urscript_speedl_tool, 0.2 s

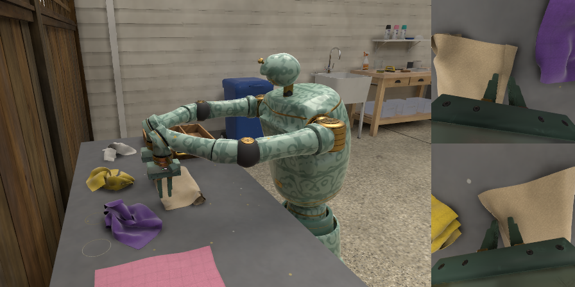R -238 534 1122, 0 100 -1, 95 0 32, 20. L -182 530 967, 0 100 0, -95 0 -31, 20. Base. Camera 563, 0 33 94, 100 0 0

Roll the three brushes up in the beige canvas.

speedl(in_tool([0.000, 0.010, -0.052, 0.00, 0.00, 0.00]), a=5) # right
rq_move(187) # right
speedl(in_tool([-0.005, -0.012, -0.047, 0.00, 0.00, 0.00]), a=5) # left
rq_move(187) # left
set_base([0.000, 0.000, 0.00])
